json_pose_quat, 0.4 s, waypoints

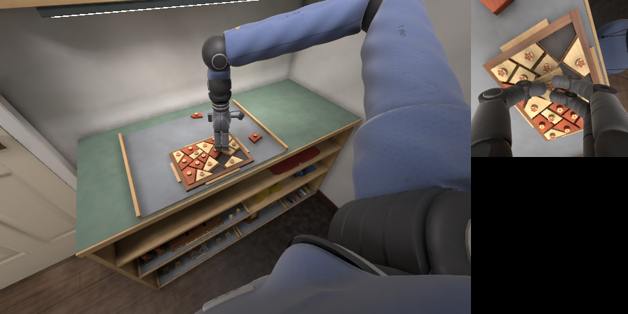R 645 -294 905, 0 1 -100, -86 52 0, 5, tips 0 -16 158, 15 12 160, -15 11 160. Base. Camera 125 -48 1433, 59 -35 -73, -51 -86 0
{"arm": {"position": [0.645, -0.294, 0.905], "rotation": [0.003, -0.492, 0.871, 0.002], "gripper": 0.005, "thumb": [0.000, -0.016, 0.158], "index": [0.015, 0.012, 0.160], "middle": [-0.015, 0.011, 0.160]}, "base": [0.000, 0.000, 0.000]}

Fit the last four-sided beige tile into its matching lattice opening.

{"arm": {"position": [0.593, -0.347, 0.896], "rotation": [-0.004, -0.485, 0.875, 0.004], "gripper": 0.001, "thumb": [0.000, -0.015, 0.157], "index": [0.015, 0.010, 0.159], "middle": [-0.015, 0.009, 0.159]}}
